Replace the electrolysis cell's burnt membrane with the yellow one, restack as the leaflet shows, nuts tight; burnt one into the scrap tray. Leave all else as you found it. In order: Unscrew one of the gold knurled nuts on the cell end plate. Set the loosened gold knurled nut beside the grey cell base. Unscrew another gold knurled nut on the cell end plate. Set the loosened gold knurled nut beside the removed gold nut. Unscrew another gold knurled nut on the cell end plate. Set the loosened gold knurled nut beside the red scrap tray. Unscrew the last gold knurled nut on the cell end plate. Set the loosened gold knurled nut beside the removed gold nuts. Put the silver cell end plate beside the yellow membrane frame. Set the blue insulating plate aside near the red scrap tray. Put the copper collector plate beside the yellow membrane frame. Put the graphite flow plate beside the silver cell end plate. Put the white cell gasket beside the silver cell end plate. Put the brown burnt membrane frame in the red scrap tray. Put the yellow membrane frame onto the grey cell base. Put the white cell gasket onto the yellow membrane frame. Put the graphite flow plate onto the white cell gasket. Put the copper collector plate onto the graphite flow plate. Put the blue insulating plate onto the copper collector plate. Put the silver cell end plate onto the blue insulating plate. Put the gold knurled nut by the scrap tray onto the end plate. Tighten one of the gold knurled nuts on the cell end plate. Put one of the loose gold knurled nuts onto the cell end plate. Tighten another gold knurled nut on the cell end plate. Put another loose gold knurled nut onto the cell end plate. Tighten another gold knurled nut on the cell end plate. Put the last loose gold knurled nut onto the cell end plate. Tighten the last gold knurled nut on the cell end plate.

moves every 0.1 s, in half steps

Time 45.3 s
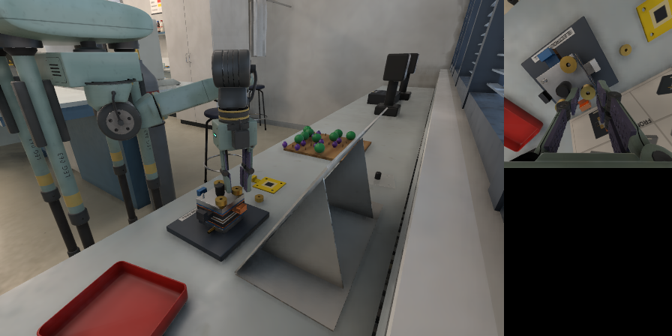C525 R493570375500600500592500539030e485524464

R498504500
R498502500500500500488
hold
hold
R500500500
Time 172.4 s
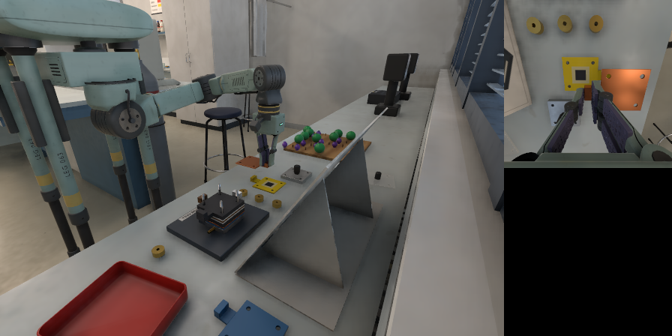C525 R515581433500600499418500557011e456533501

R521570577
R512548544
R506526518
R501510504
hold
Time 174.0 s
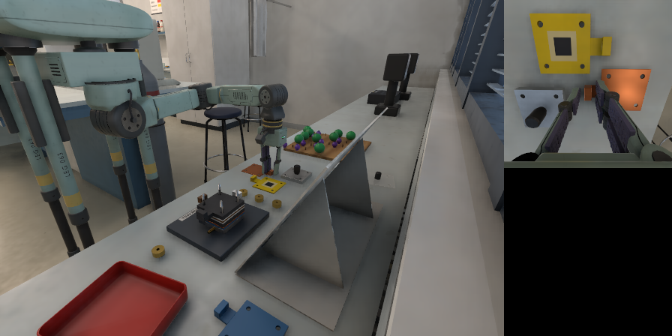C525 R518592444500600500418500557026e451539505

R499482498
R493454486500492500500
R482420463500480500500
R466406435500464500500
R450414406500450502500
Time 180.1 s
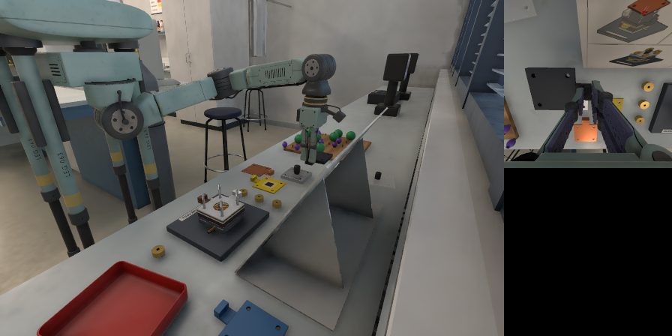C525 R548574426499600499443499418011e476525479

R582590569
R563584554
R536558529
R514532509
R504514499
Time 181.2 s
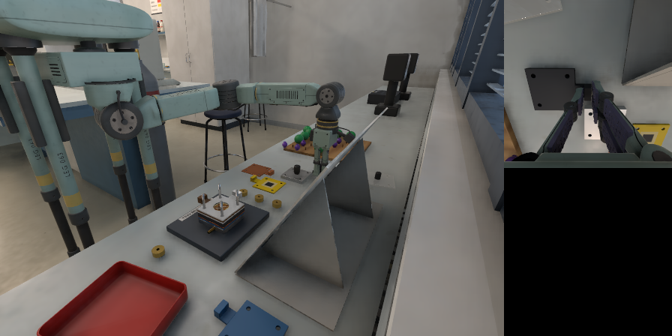C525 R560591435500600500443500418016e480535477

hold
hold
hold
R500498500
R498490500
R496474499
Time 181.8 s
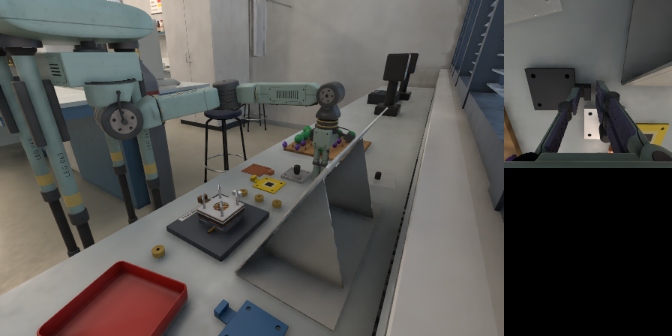C525 R559590435500600500443500418026e480534477

R482444488
R463418475
R437408454
R418418440
R407446433
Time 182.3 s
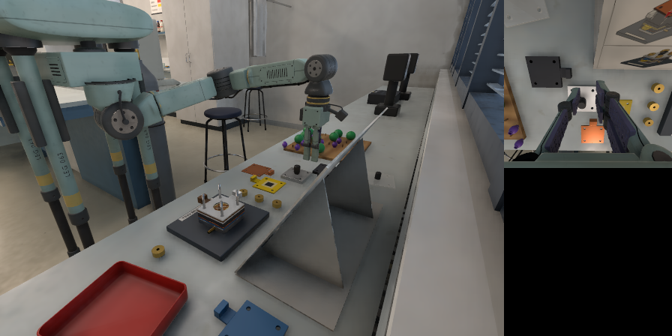C525 R547570426501600500443501418026e475523480

R403474430
R402492428
R402500428
R400502427
R401500430e507496489
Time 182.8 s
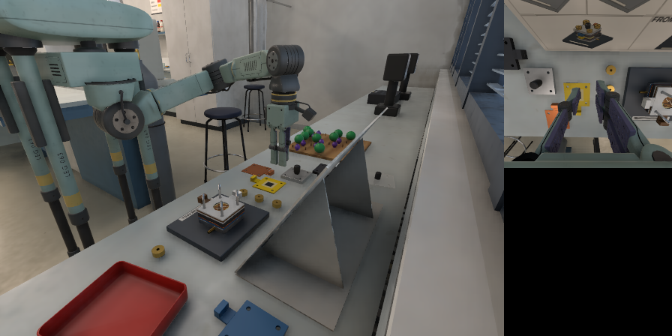C525 R520567407501600501443501418026e472518482

R404500428e510494484
R402502428
R411500434
R421502442
R446516461
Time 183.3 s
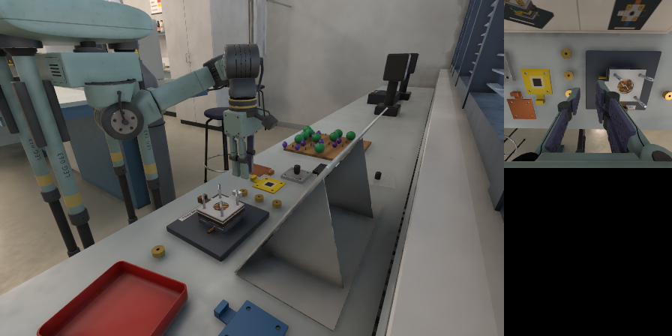C525 R496567389501600501443501418026e475515476

R474528481
R490532491
R497528497
R500518500
hold
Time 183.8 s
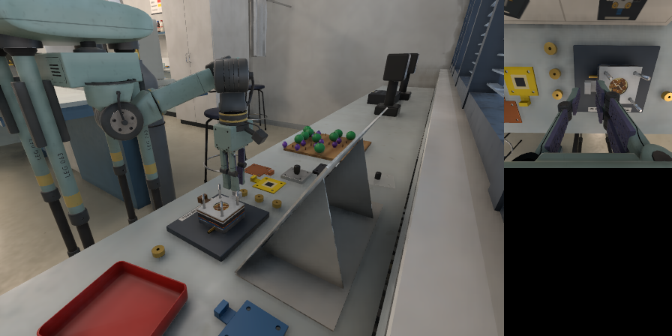C525 R492574386500600500443500418026e477517475

R502502500
hold
hold
R500510500
R500522500
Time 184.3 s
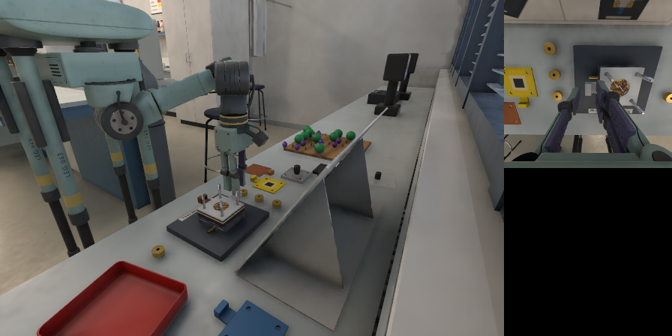C525 R492576386500600500443500418026e477517475

R500526500
R498522500
R498512500
hold
R500500500
R500500500500500500473
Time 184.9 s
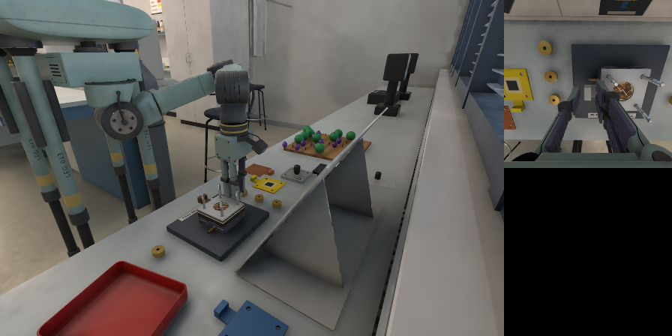C525 R492579386500600500443500418026e477519475

hold
hold
hold
hold
hold
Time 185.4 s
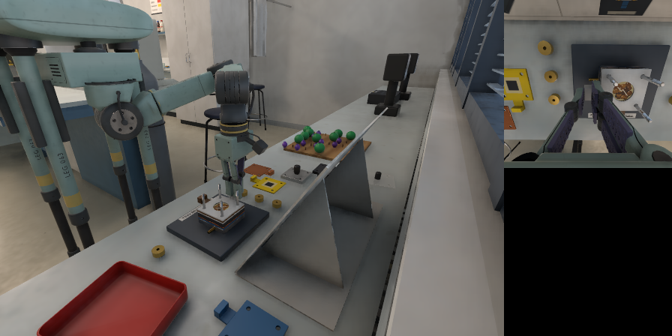C525 R492579386500600500443500418011e477519475

hold
hold
hold
hold
R500486500
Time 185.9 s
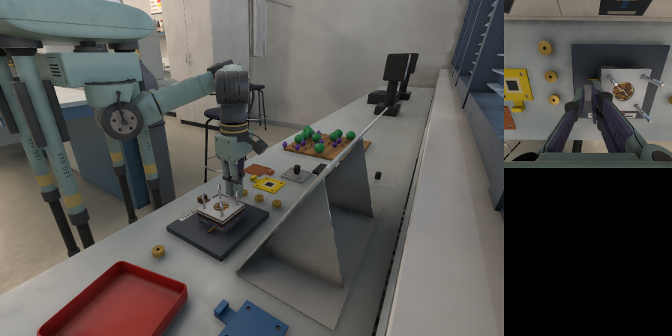C525 R492579386500600500443500418011e477519475

R500470500
R501448502
R503434505
R513448524
R525474549
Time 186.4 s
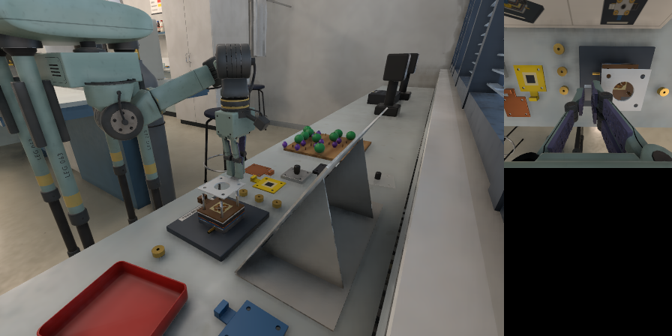C525 R494566390500600500443500418011e475514477

R541492578
R552498601
R556500610
R558500612
R556500612
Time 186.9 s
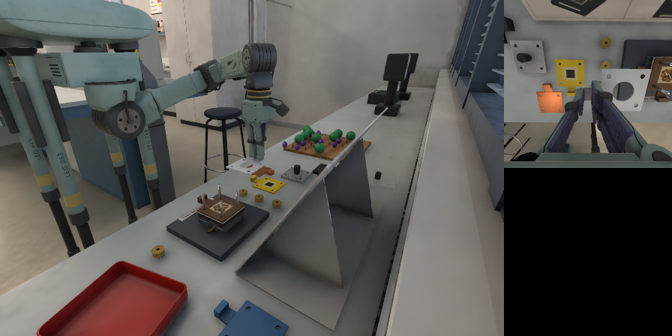C525 R508566418500600499443499418011e463520493

R556500612e456506539
R558502612e456490531
R558504612e466496523
R561520615e474518523
R560542613e483528519
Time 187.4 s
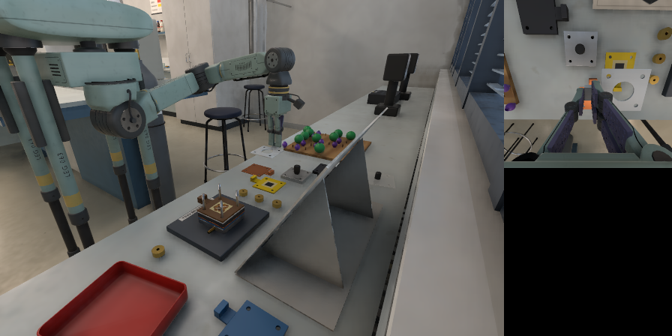C525 R524569449500600499443499418011e452522501

R558566612e490540516
R556582610e497550514
R552590601e500552510
R544584584e503542505
R529560550
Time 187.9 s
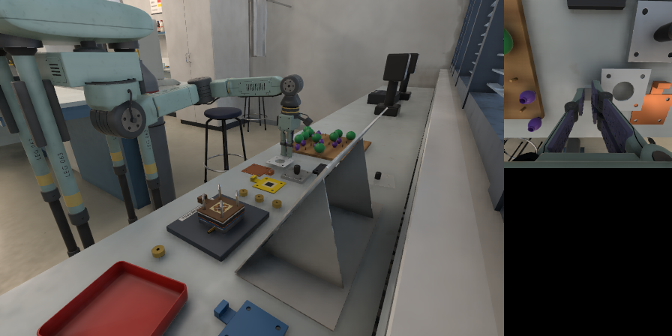C525 R537590476499600500444499417011e452534504

R513534522
R505514505
R502504500
hold
hold
R500502498500500500515
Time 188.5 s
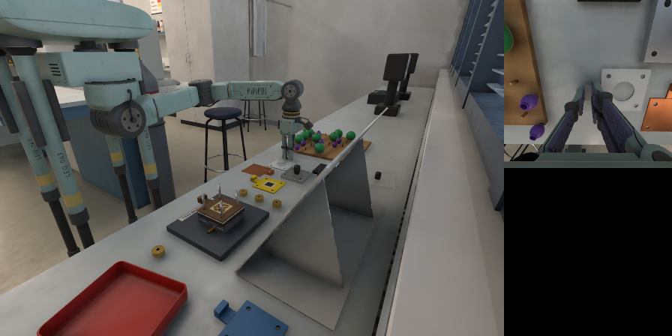C525 R538593477500600500443500418011e452536504

hold
hold
hold
hold
hold
R500494500
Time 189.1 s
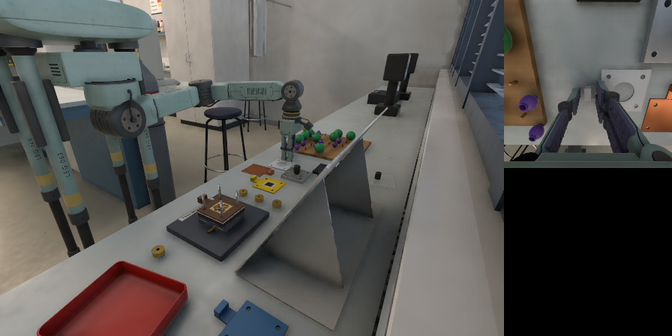C525 R538593477500600500443500418026e452536504

R499482498
R491456488500506500500
R476424470500516500500
R460406443500528500500
R442408416500540502500
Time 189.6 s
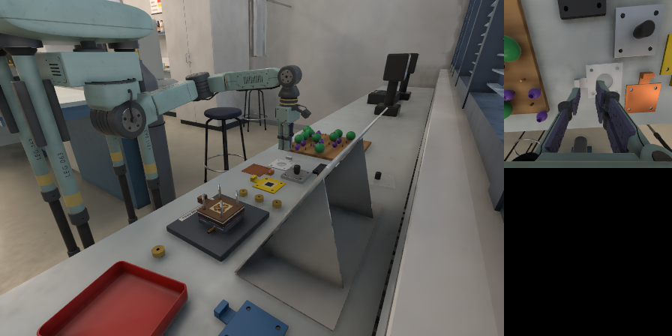C525 R533578470501600500434501425026e450528504

R430436403500546502500
R426466396500550502500
R424490396500550502500
R422498393500550502500
R424500394500550502500e509474488
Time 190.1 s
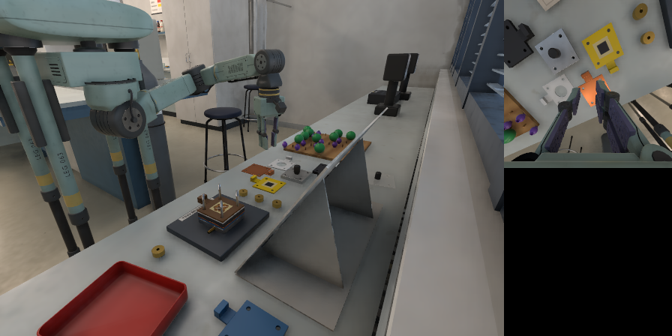C525 R513568443501600501408501461026e449523504

R426502396498550501500e515468481
R422502393497552503500
R426500396497550503500
R424500394500550502500
R424500394500550502500
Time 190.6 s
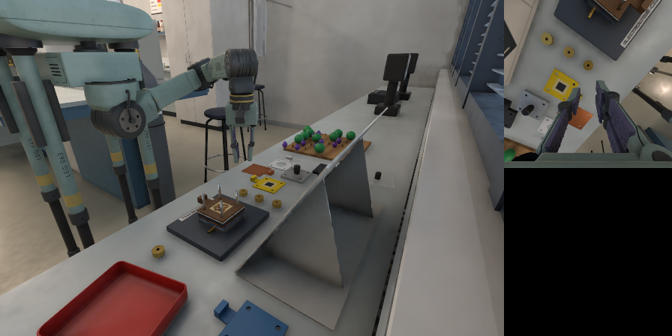C525 R493568414500600501400500507026e458518496

R424502394498552501500
R424502394498552501500
R429500399500548502500
R435500409500542502500e569506418
R454506434498530501500
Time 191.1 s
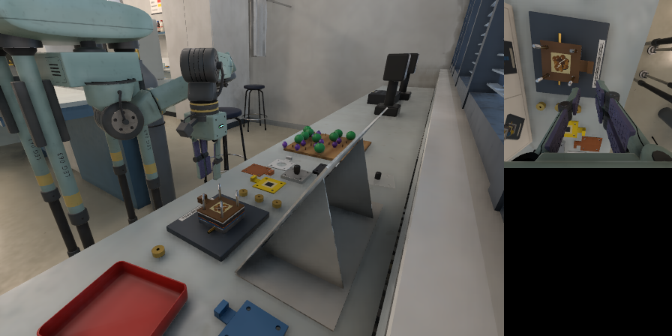C525 R474568387500600501413500550026e476516477

R474516463498518501500
R489524485
R497528495
R500522498
R500512500
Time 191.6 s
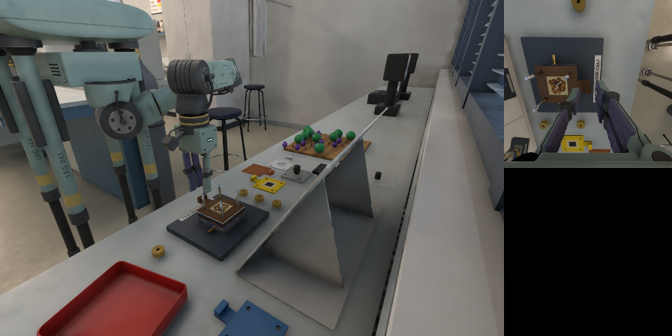C525 R471574382500600500418500557026e480519472

hold
R500502500
hold
hold
hold
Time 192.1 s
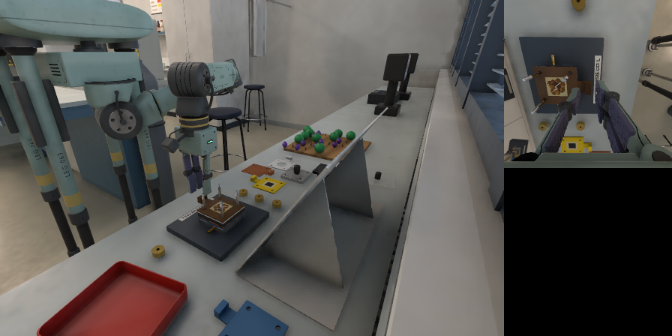C525 R470575382500600500418500557026e480519472

R500510500
R500520500
R500524500
R500522502
R500514500
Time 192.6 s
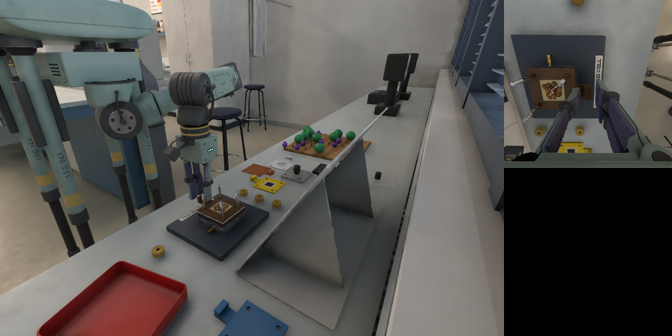C525 R470580382500600500418500557026e480521472

hold
hold
R500500500500502500474
hold
R500500500500500500500
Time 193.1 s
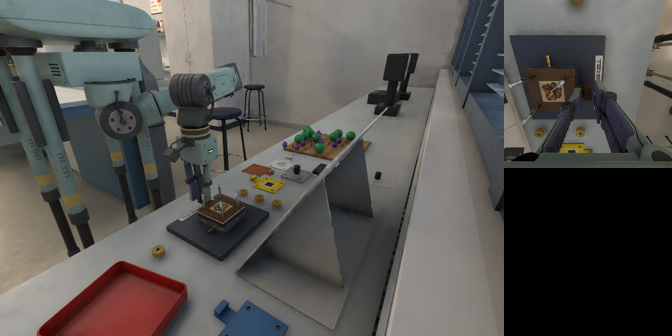C525 R470580382500600500418500557017e480522472

hold
hold
hold
hold
hold
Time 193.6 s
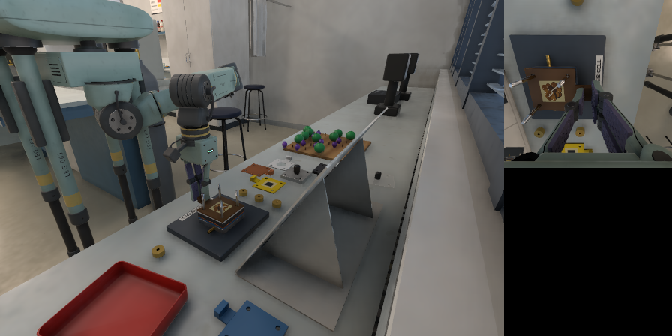C525 R470580382500600500418500557011e480522472

hold
hold
R500486500
R500470500
R500446500
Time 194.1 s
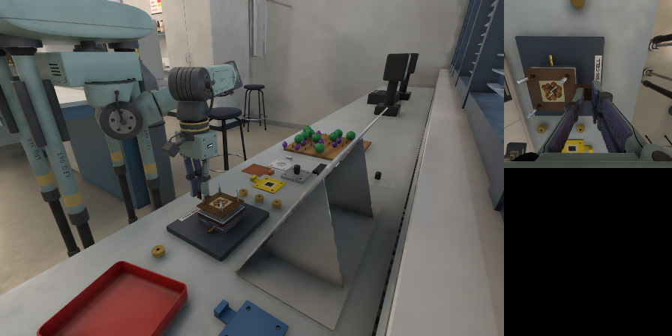C525 R470576382500600500418500557011e480520472

R499430498
R493444486500498500500
R487470468500496500500
R474490436500494500500
R462498407500490500500
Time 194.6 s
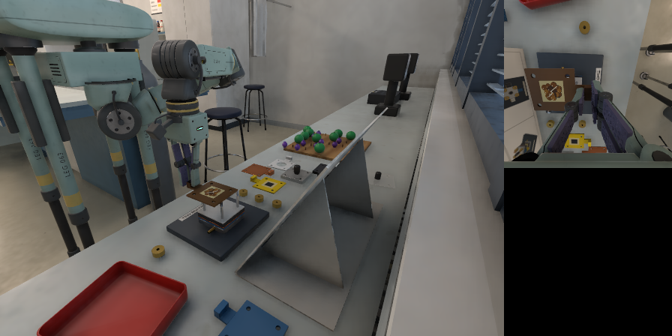C525 R466565372500600500416500554011e482512463

R456500391500488500500e542494374
R452500388498488500500e535504369
R451500386498488500500e528514363
R449500383498486500500e514512362
R451502384498486500500e498500370
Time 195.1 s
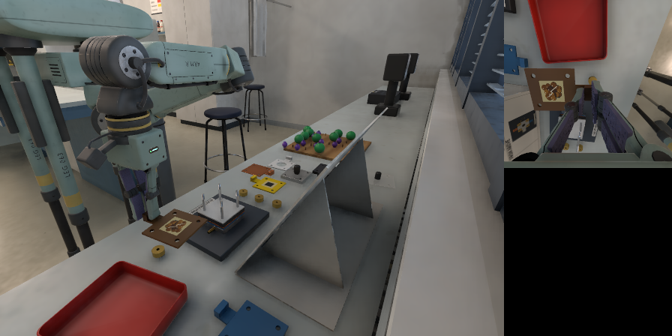C525 R453566341500600501410499543011e490512426

R454502389498488500500
R456512391498488500500
R460530406498490500500
R474554436496494499500
R487572466496496499500
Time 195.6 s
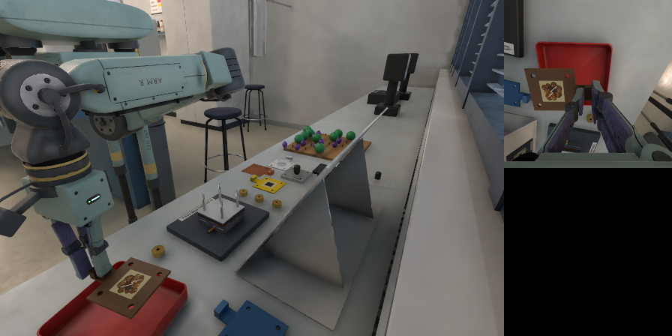C525 R443574317500600501406500535011e485512398

R497560487
R499538496
R500518500
hold
R501502502
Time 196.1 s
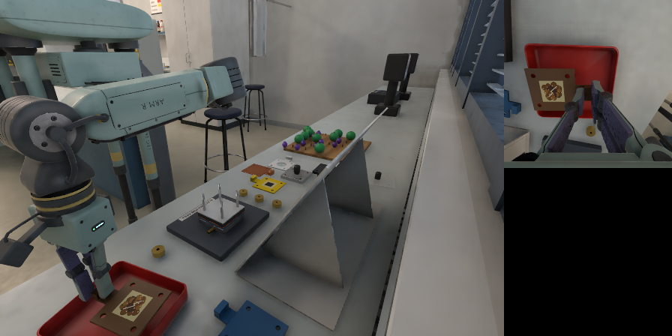C525 R443582316500600500406500534011e485517396

hold
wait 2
R494502501500502500500
R487510503500504500500
R487528503500504500500
R493544503
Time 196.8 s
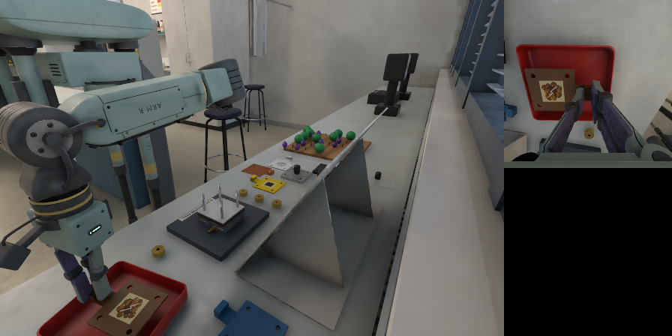C525 R441585317500600500407500536011e485518395

R496540501
R498528501
R500514500
hold
R502502500
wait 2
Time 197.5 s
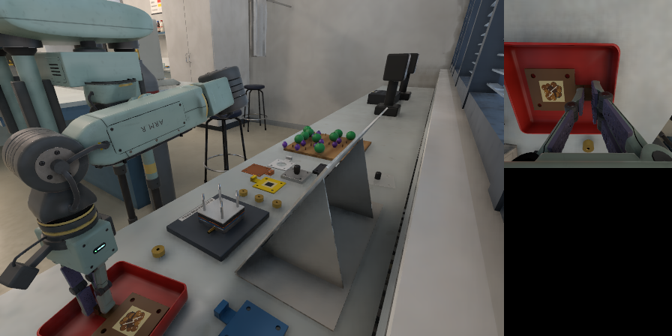C525 R441591317500600500407500537011e486521395

R500502500500500500511
hold
hold
hold
hold
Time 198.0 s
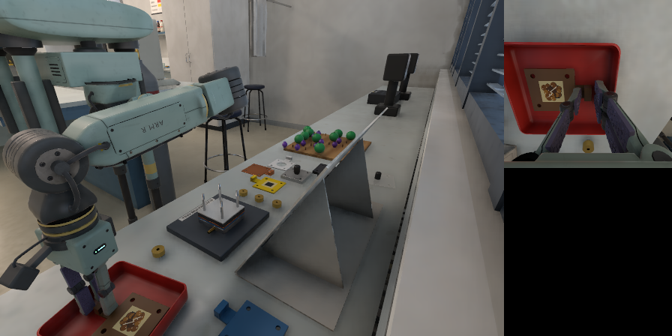C525 R441592317500600500407500537022e486521395

hold
R500494500
R500482500
R506456508500502500500
R513422524
R527406550500502500500
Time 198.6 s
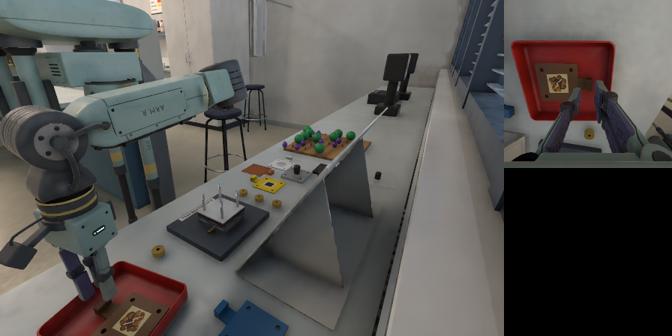C525 R442582319500600500407500537022e486516398

R545414580500504500500
R554442603502506500500
R558474610502508500500
R560494611502508500500
R560500613502506500500e505528628
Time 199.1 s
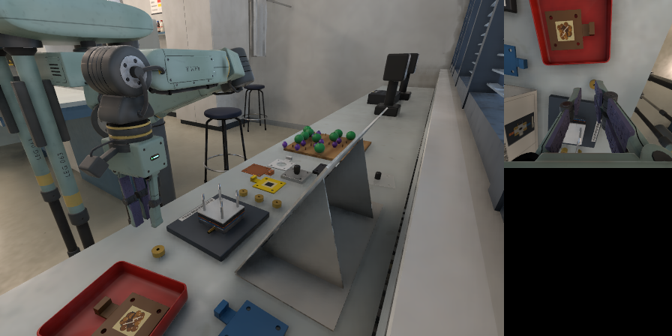C525 R456569346500600499409500543022e490513430

R561500615502506500500
R561502615502506500500
R561502615502506500503
R562502613502506500500
R561502615504506501500e445514619
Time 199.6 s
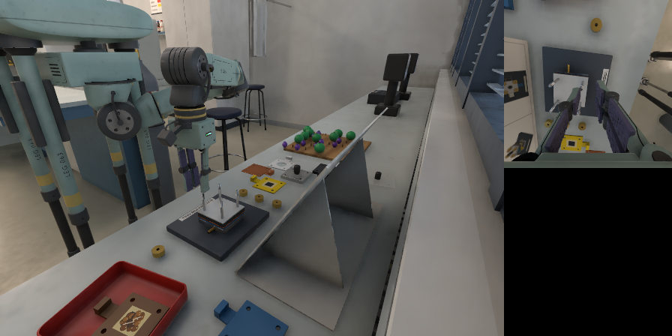C525 R473568377500600499412500547025e484522466

R560502613502508500500e431498611
R562500613502508499500e426502604
R562500613502506499500e421496592
R560502613502506500500e424502579
R562502613502506500500e420492570
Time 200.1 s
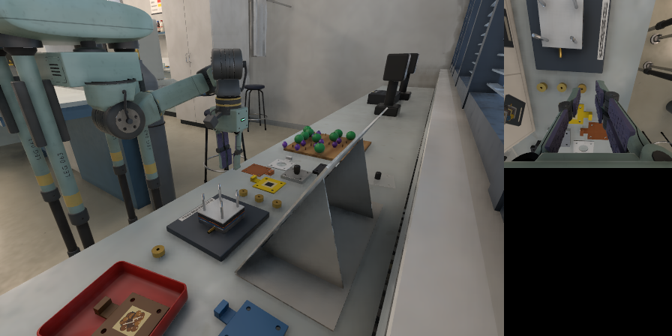C525 R489569408499600500415500553025e464523493

R561510609500506498500e428496555
R556528603502506499500e442520548
R543550580
R527574550502502500500
R513572524
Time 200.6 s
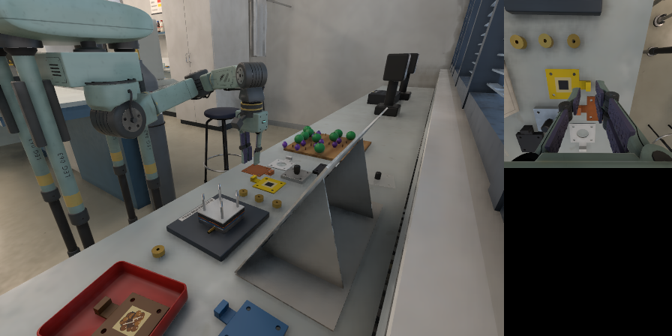C525 R502579431499600500418499557025e450529504

R504554507
R500526498500500498500
R499512498
R500506500
hold
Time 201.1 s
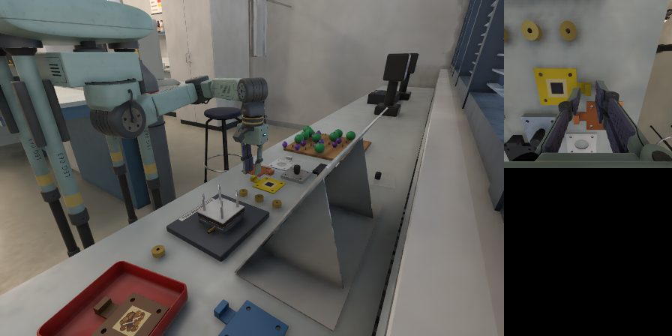C525 R502587432500600500418500557025e450533505

hold
hold
R500510500
R501520502
R503524505
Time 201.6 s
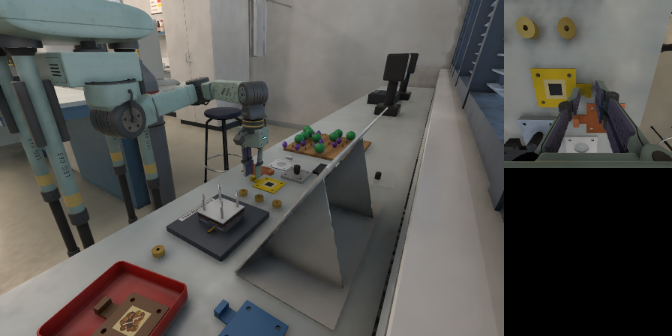C525 R503590433500600500418500557025e450534505

R501522502
R500514502
hold
hold
R500500500500500500475
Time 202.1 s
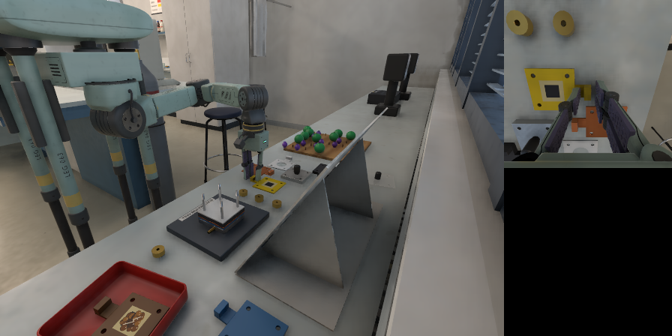C525 R503592433500600500418500557025e449536506

hold
hold
hold
hold
hold
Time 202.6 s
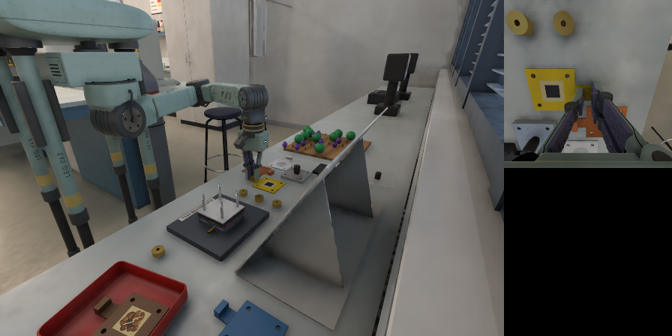C525 R503592433500600500418500557011e449536506

hold
hold
hold
hold
R499490496
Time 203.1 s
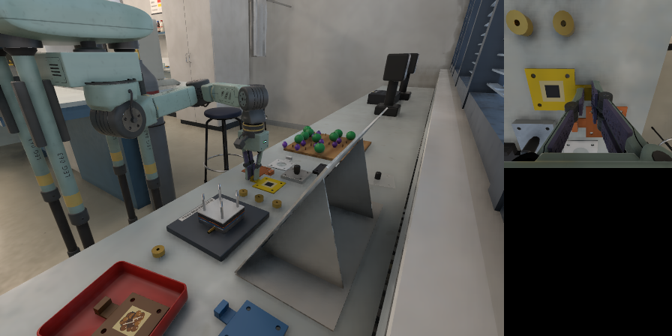C525 R503592433500600500418500557011e449536506

R494476488
R479446466
R462420442
R447408420
R440410406
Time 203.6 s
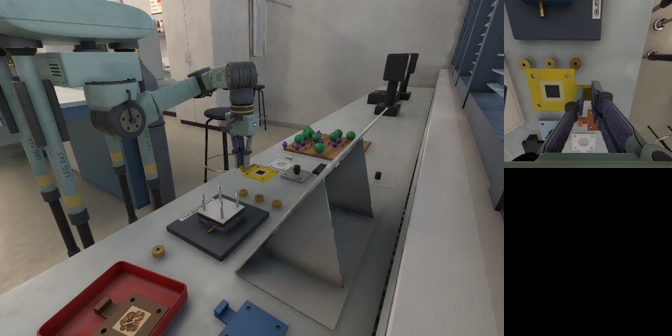C525 R493573418501600501418500557011e454526501

R437432401
R437460401
R437484401
R437496403
R443500411
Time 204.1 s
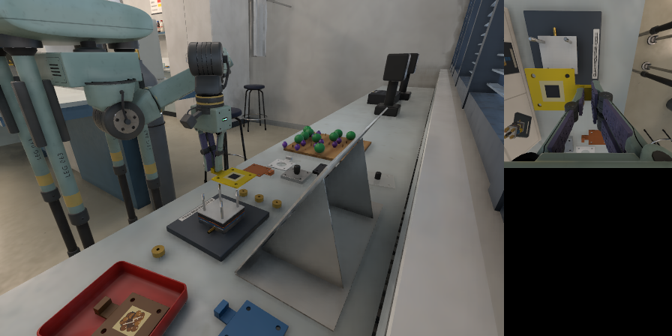C525 R477565392500600501418500557011e469512483

R450502423e545484430
R467502449e538508451
R485504476e525522479
R494506490e512516491
R499508496
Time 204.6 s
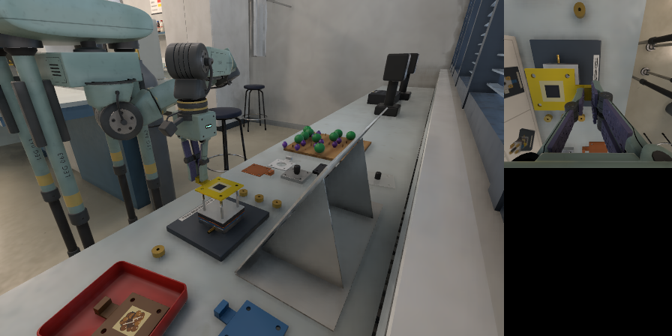C525 R470567382500600500418500557011e477513472

R500506500
hold
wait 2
R500502500
R502506500
R502508499
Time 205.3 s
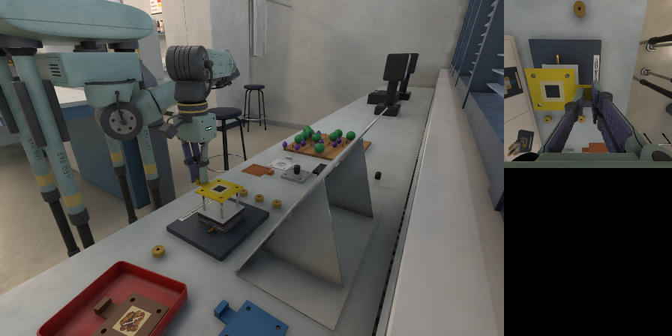C525 R471568382500600500418500557011e477513472

R500510500
R500510500
R500510500
R500510500
R500510500
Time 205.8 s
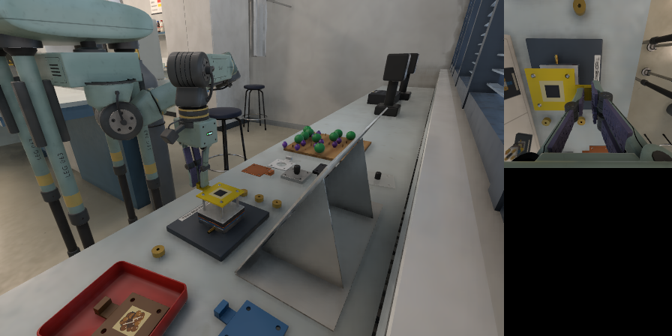C525 R471571382500600500418500557011e478514472

R500506500
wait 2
R500500500
hold
R500502500
R500506500
R498510500
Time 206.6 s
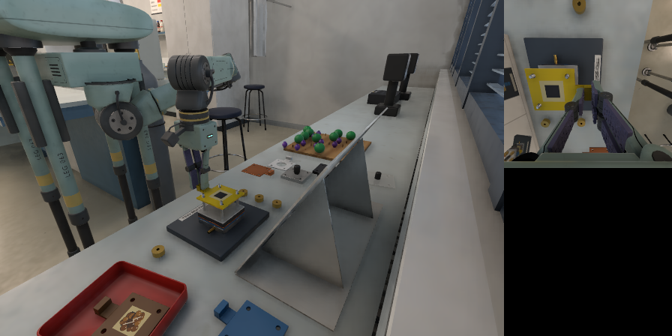C525 R471572382500600500418500557011e478515472

R498510500
R500510500
R502510500
R500510500
R500510500
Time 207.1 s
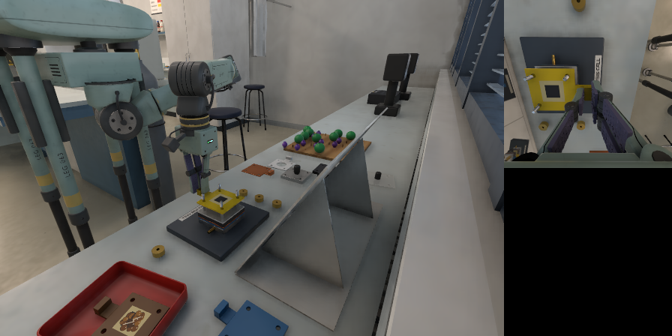C525 R471575382500600500418500557011e478516472

R500510500
R500510502
R500508500
R500508500
R500510500
